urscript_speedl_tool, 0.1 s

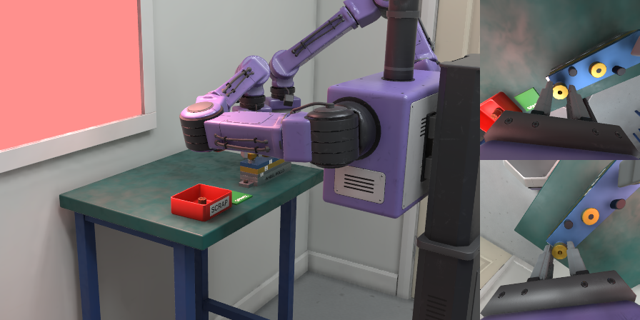R 120 449 1708, 0 100 0, -95 0 -30, 29. L 33 449 1579, 0 100 0, 95 0 30, 29. Base. Camera 538, 0 29 96, 100 -1 0

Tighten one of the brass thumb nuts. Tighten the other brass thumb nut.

speedl(in_tool([0.009, 0.004, 0.001, 0.00, 0.01, -2.18]), a=5) # right
rq_move(136) # right
speedl(in_tool([0.000, 0.000, 0.000, 0.01, 0.00, -2.18]), a=5) # left
rq_move(136) # left
set_base([0.000, 0.000, 0.00])
